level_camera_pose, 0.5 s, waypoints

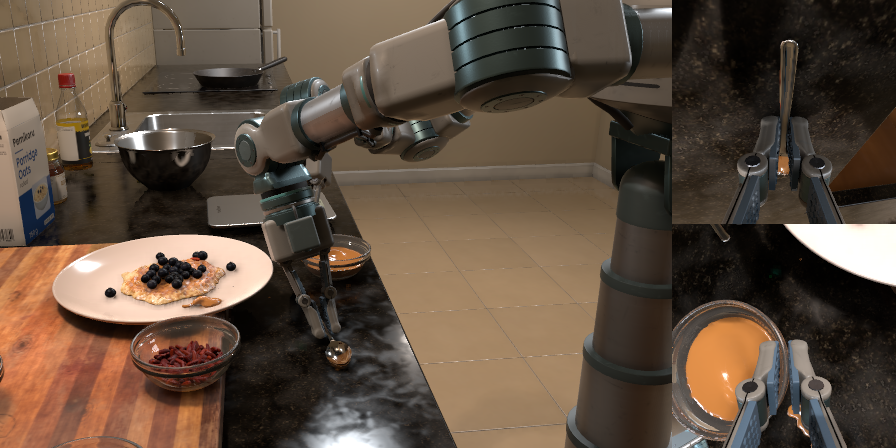R -51 352 929, -3 80 -60, -94 19 30, 6. L -15 380 723, 28 92 -28, 94 -21 27, 5. Base. Camera 401, 0 33 94, 100 0 0
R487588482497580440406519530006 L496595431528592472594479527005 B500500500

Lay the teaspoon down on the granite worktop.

R487588482497580440407519530000 L497592429526592471594482528000
